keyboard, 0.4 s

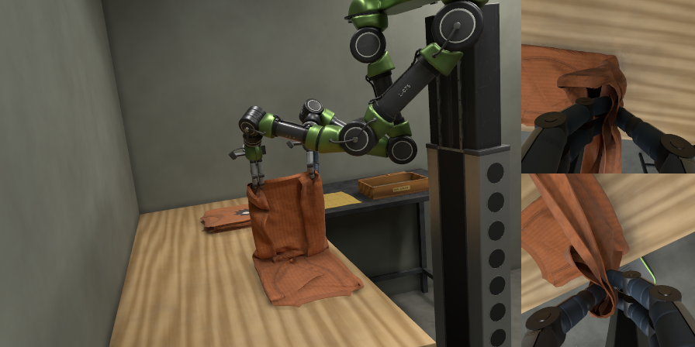R 142 349 1568, -4 99 -14, 23 15 96, 0, tips 0 -8 146, 12 5 147, -12 5 147. L -53 352 1528, 0 100 0, -20 0 98, 0, tips 0 12 146, 12 -4 146, -12 -4 148. Base. Camera 646, -2 20 98, 99 12 0

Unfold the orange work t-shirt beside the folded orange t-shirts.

R> d8 r6 s45 i1 L> d9 r6 s44
